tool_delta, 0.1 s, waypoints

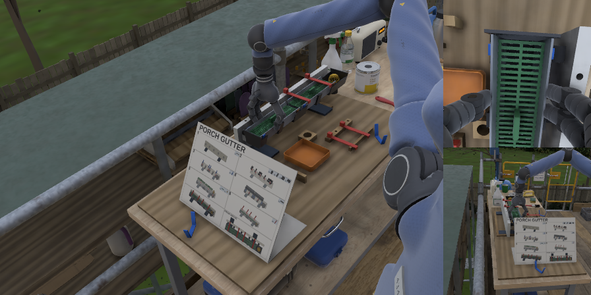R 62 897 1296, 0 100 0, -70 0 71, 67, tips 0 -44 176, 15 45 177, -15 45 178. Base. Camera 1050, -8 61 79, 99 13 0

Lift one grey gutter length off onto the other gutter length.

R500500480500500500486t500542485i500464491m500464491 B500500500
